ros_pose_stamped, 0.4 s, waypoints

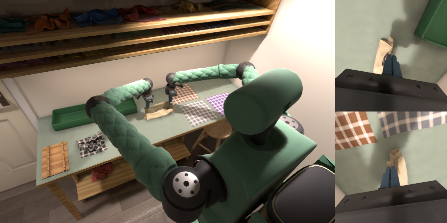R 876 -233 106, 0 0 -100, -100 9 0, 2. L 897 -37 105, 0 0 -100, 100 -9 0, 2. Base. Camera -77 426 1045, 61 -41 -68, -52 -85 4
right_pose: {position: {x: 0.8761, y: -0.2332, z: 0.1055}, orientation: {x: -0.675, y: 0.738, z: -0.001, w: 0.001}}
right_gripper: {position: 0.0016}
left_pose: {position: {x: 0.8970, y: -0.0371, z: 0.1051}, orientation: {x: 0.739, y: 0.674, z: 0.002, w: 0.001}}
left_gripper: {position: 0.0018}
base: {forward: 0.0000, left: 0.0000, turn_left: 0.000}

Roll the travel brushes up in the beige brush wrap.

right_pose: {position: {x: 0.8521, y: -0.2313, z: 0.1299}, orientation: {x: -0.675, y: 0.738, z: 0.000, w: -0.001}}
right_gripper: {position: 0.0000}
left_pose: {position: {x: 0.8726, y: -0.0345, z: 0.1293}, orientation: {x: 0.739, y: 0.674, z: 0.001, w: -0.001}}
left_gripper: {position: 0.0000}
